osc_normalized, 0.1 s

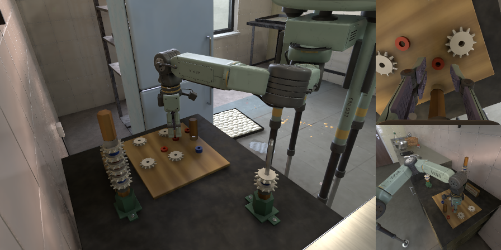R 628 -262 55, 0 0 -100, -66 -75 0, 41. Base. Camera 1101 343 525, -57 -64 -51, -73 69 -5

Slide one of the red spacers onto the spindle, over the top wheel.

[0.006, -0.001, -0.040, 0.000, 0.000, 0.000, 0.32, 0.000, 0.000, 0.000]
